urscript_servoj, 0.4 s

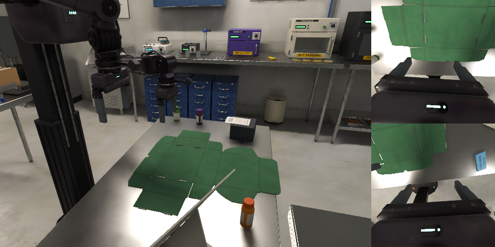R joints 94 54 -109 120 -75 -6 154, 390 -214 285, 0 0 -100, 0 -100 0, 110. L joints 4 -1 -26 95 8 -99 18, 440 60 171, 0 0 -100, 0 -100 0, 110. Torso joints 939. Base. Camera 810 -760 544, -31 85 -42, 94 33 -1
servoj([1.6410, 0.9437, -1.9082, 2.0859, -1.3046, -0.1010, 2.6933]) # right
rq_move(0) # right
servoj([0.0757, -0.0116, -0.4587, 1.6618, 0.1391, -1.7350, 0.3208]) # left
rq_move(0) # left
set_torso([0.939])
set_base([0.000, 0.000, 0.0000])

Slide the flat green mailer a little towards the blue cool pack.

servoj([1.6415, 0.9406, -1.9076, 2.0879, -1.3060, -0.1018, 2.6983]) # right
servoj([0.0730, -0.0109, -0.4560, 1.6650, 0.1387, -1.7348, 0.3187]) # left
set_base([0.028, -0.061, 0.0498])
